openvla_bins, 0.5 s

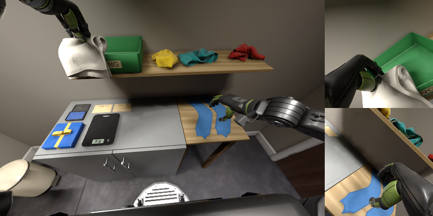R 250 18 498, -10 47 88, -34 -85 41, 60, tips 14 10 124, 21 84 126, 4 84 125, -13 85 122, -28 86 109. L -280 -250 391, -3 46 89, 9 89 -45, 0, tips 11 -47 121, 23 -59 126, 4 -63 126, -13 -55 122, -27 -55 109. Base. Camera 1382, 0 -67 -74

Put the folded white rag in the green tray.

128 128 128 128 128 128 158 128 128 128 128 128 128 128 128 128 128 128 128 128 128 128 125 114 160 128 128 128 0 128 128 128 128 128 128 128 128 128 128 128 128 128 128 128 128 128 128
